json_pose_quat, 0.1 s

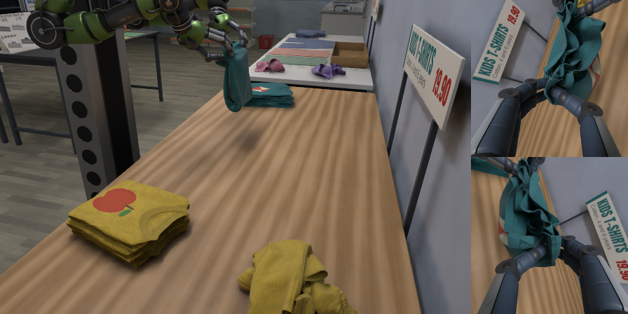R 399 -61 307, 73 46 -51, 65 -22 73, 3, tips 0 -9 144, 12 11 147, -12 11 147. L 400 80 306, 72 -47 -51, -66 -21 -72, 0, tips 0 9 144, 12 -9 147, -12 -9 146. Base. Camera 727 -1086 504, -25 86 -45, 96 28 0
{"right": {"position": [0.399, -0.061, 0.307], "rotation": [0.110, 0.615, 0.614, 0.482], "gripper": 0.003, "thumb": [0.000, -0.009, 0.144], "index": [0.012, 0.011, 0.147], "middle": [-0.012, 0.011, 0.147]}, "left": {"position": [0.400, 0.080, 0.306], "rotation": [0.103, -0.610, 0.619, -0.484], "gripper": 0.000, "thumb": [0.000, 0.009, 0.144], "index": [0.012, -0.009, 0.147], "middle": [-0.012, -0.009, 0.146]}, "base": [0.000, 0.000, 0.000]}

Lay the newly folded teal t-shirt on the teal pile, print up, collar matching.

{"right": {"position": [0.399, -0.062, 0.307], "rotation": [0.110, 0.615, 0.613, 0.482], "gripper": 0.000, "thumb": [0.000, 0.022, 0.124], "index": [0.012, -0.017, 0.132], "middle": [-0.012, -0.016, 0.133]}, "left": {"thumb": [0.000, -0.022, 0.124], "index": [0.012, 0.018, 0.132], "middle": [-0.012, 0.017, 0.132]}, "base": [0.000, 0.002, 0.001]}
